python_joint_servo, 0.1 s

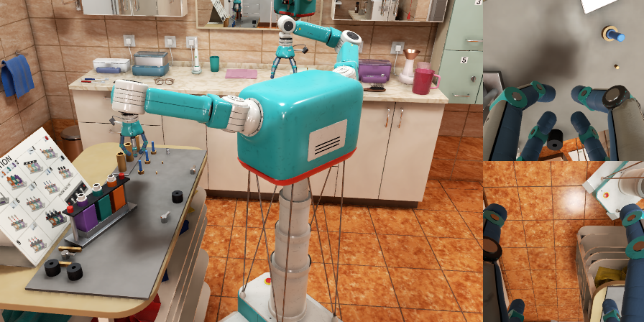R joints 86 77 -54 112 -69 105 149, 391 -300 319, 0 0 -100, 0 100 0, 126, tips 0 -73 123, 72 0 123, 0 72 123, -72 0 123. L joints 94 91 -104 106 -76 71 6, 410 451 152, -2 0 -100, 93 -38 -2, 26, tips 0 19 123, 20 0 123, 0 -19 123, -20 0 123. Torso joints 494. Base. Camera -944 1055 868, 68 -56 -47, -64 -77 0
right.servo_j([1.497, 1.336, -0.950, 1.955, -1.212, 1.840, 2.597])
right.gripper.move(0.126)
right.move_thumb(0.000, -0.073, 0.123)
right.move_index(0.072, 0.000, 0.123)
right.move_middle(0.000, 0.072, 0.123)
right.move_ring(-0.072, 0.000, 0.123)
left.servo_j([1.636, 1.585, -1.818, 1.842, -1.329, 1.245, 0.099])
left.gripper.move(0.026)
left.move_thumb(0.000, 0.019, 0.123)
left.move_index(0.020, 0.000, 0.123)
left.move_middle(0.000, -0.019, 0.123)
left.move_ring(-0.020, 0.000, 0.123)
torso.move(0.494)
base.move(0.000, 0.000, 0.000)

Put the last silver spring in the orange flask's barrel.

right.servo_j([1.497, 1.337, -0.950, 1.954, -1.212, 1.840, 2.596])
left.servo_j([1.619, 1.421, -1.793, 1.788, -1.339, 1.215, 0.212])
left.move_index(0.019, 0.000, 0.123)
left.move_middle(0.000, -0.020, 0.123)
left.move_ring(-0.019, 0.000, 0.123)
